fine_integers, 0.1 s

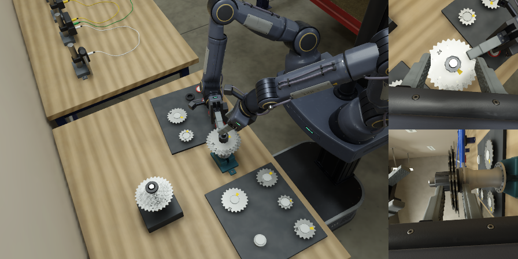R 491 -59 132, 30 95 0, 1 0 -100, 24. L 501 -4 232, 37 -44 -82, -76 -65 0, 64. Base. Camera 844 631 1123, -21 -58 -78, -90 44 -8
49103,-5922,13157,-15562,2354,-2477,2415,50100,-367,23250,25213,-11682,7996,6377,0,0,0

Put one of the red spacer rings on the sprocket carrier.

48291,-8370,13140,-15639,2371,-2544,2415,51012,2299,22911,25546,-11105,8124,7177,-14,19,1
